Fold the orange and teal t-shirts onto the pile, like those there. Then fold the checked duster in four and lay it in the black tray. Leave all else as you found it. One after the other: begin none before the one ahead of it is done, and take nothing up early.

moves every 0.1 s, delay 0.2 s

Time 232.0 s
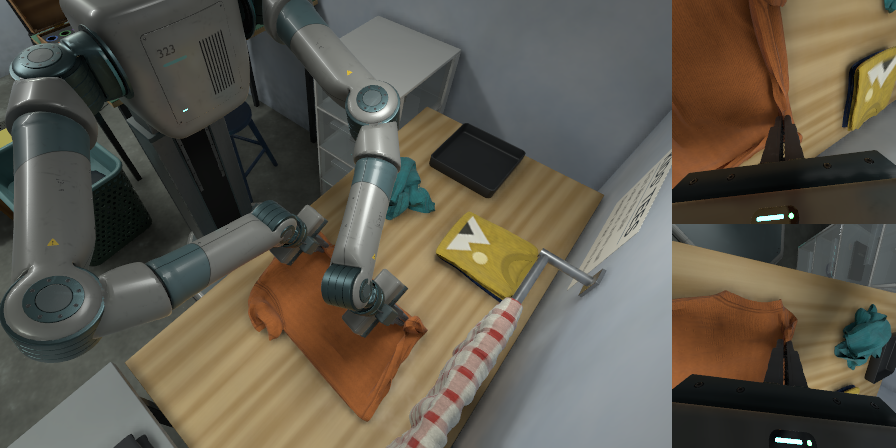C555 R490697372533587537564450559004e411608295 L536699325550586512565453560003e517613398

R497508500509500493500 L497507499503503491500
R498505501506500495500 L498505500502502494500
hold
hold
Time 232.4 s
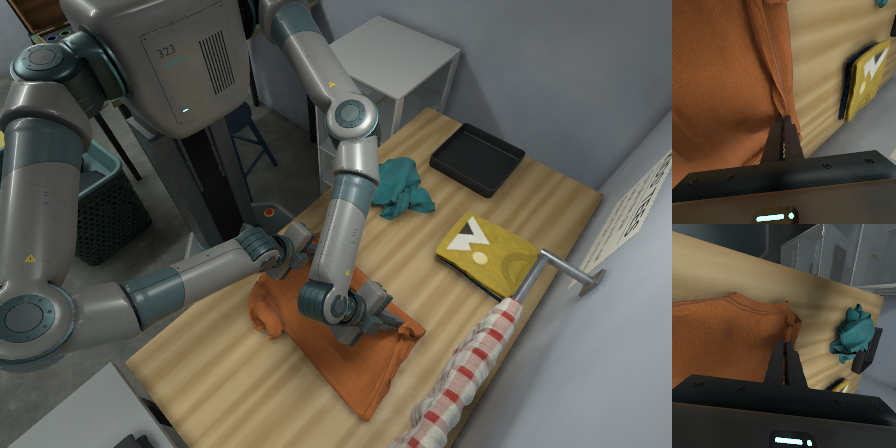C555 R489700371542578547558438552004e399614293 L534702323561578514561443555003e508617393

hold
hold
R500500501
L500499502
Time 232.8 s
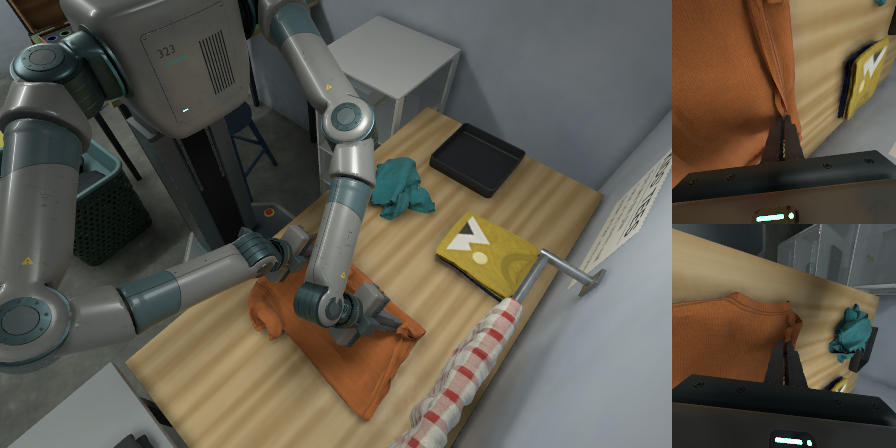C555 R488701370543577548558436551004e397615293 L534702323563577513560442555003e506618392

hold
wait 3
R499497501500500500524 L500497501500500500525
R499496501 L499496501
R498494500 L498495500
